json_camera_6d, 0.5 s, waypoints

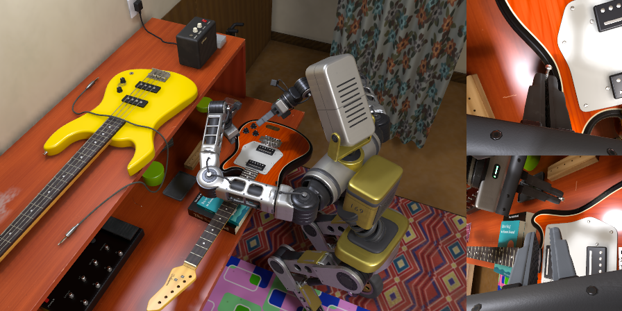R 102 -126 1715, -77 59 25, 14 -22 96, 14. L -8 -61 1768, 22 49 85, 57 64 -51, 2. Base. Camera 1368, -3 -68 -73
{"right": {"position": [0.102, -0.126, 1.715], "rotation": [-0.628, -0.773, -0.089, 0.138, -0.223, 0.965], "gripper": 0.014}, "left": {"position": [-0.008, -0.061, 1.768], "rotation": [0.790, -0.597, 0.138, 0.573, 0.638, -0.514], "gripper": 0.002}, "base": [0.000, 0.000, 0.000]}

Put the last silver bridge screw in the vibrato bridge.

{"right": {"position": [0.054, -0.105, 1.708], "rotation": [-0.566, -0.817, -0.107, 0.071, -0.178, 0.981], "gripper": 0.014}, "left": {"position": [0.010, -0.066, 1.709], "rotation": [0.522, -0.849, -0.088, 0.727, 0.496, -0.474], "gripper": 0.000}, "base": [0.000, 0.000, 0.000]}
